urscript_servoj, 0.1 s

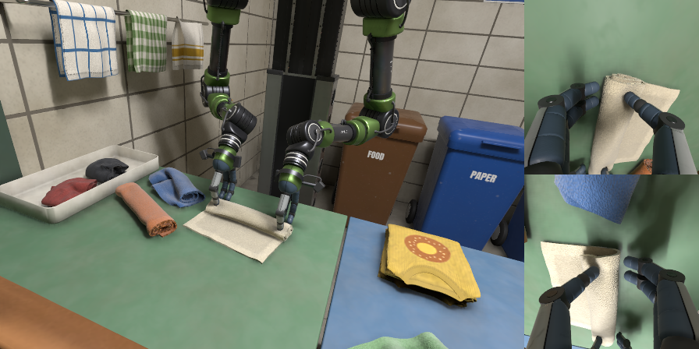R joints -42 -28 123 -37 -58 -129, 343 -86 835, 19 0 -98, -98 0 -19, 34, tips 0 -26 146, 12 25 146, -12 25 147. L joints -31 -27 122 -30 -53 -140, 368 114 833, 19 0 -98, 98 0 19, 34, tips 0 26 145, 12 -25 146, -12 -25 146. Torso joints 656. Base. Camera 1011 264 1273, -86 -29 -43, -36 93 8
servoj([-0.7262, -0.4858, 2.1439, -0.6455, -1.0202, -2.2546]) # right
rq_move(186) # right
set_thumb([0.000, -0.026, 0.146]) # right
set_index([0.012, 0.025, 0.146]) # right
set_middle([-0.012, 0.025, 0.147]) # right
servoj([-0.5440, -0.4765, 2.1319, -0.5274, -0.9171, -2.4360]) # left
rq_move(186) # left
set_thumb([0.000, 0.026, 0.145]) # left
set_index([0.012, -0.025, 0.146]) # left
set_middle([-0.012, -0.025, 0.146]) # left
set_torso([0.656])
set_base([0.000, 0.000, 0.0000])

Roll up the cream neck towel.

servoj([-0.7286, -0.4831, 2.1143, -0.6619, -1.0012, -2.2315]) # right
set_thumb([0.000, -0.027, 0.146]) # right
servoj([-0.5426, -0.4757, 2.1032, -0.5388, -0.8897, -2.4178]) # left
